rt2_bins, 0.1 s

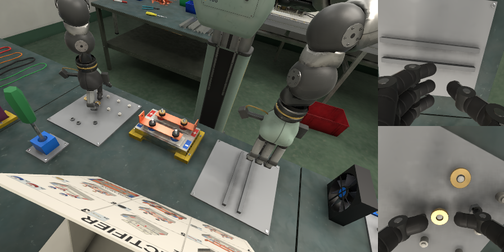R 521 -299 15, -1 1 -100, -86 -51 0, 28, tips 0 -24 129, 23 103 129, 0 22 131, -23 103 129. L 525 281 119, 0 -1 -100, -100 -5 0, 13, tips 0 16 145, 23 -15 146, 0 -15 147, -23 -15 147. Base. Camera 903 200 517, -66 -23 -72, -44 89 12

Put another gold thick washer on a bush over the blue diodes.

0 128 128 128 128 128 128 218 128 130 128 128 128 128 128 125 128 128 128 128 128 128 128 128 128 128 226 128 128 128 128 128 128 128 128 128 128 128 128 128 128 128
